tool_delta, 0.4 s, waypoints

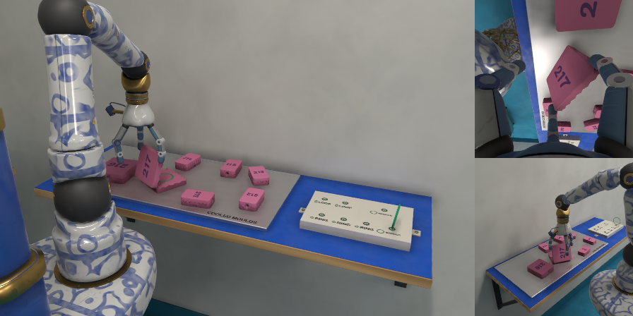R -271 474 1119, -3 100 -3, 78 4 62, 113, tips 0 -58 148, 61 32 148, -59 31 147. Base. Camera 584, 0 40 92, 100 0 0

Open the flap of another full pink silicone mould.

R500497498502500500485t500500500i489497502m511498501 B500500500
